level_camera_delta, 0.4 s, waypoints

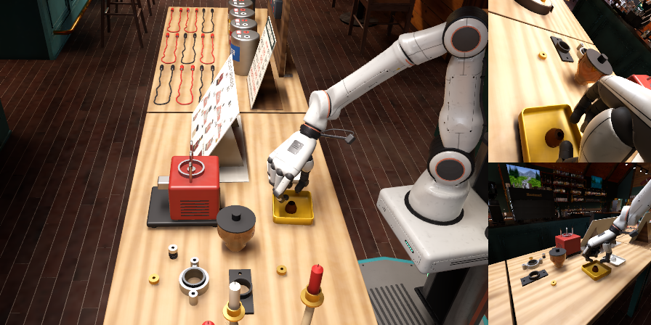R 177 947 1107, -1 100 0, -71 -1 -71, 19, tips 24 38 155, 24 95 156, 9 62 105, -14 58 93, -30 56 84. Base. Camera 1780, 2 60 80, 100 -4 0

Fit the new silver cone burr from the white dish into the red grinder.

R502504650501501499501t500500500i500500500m500500501r500500501l501500501 B500500500
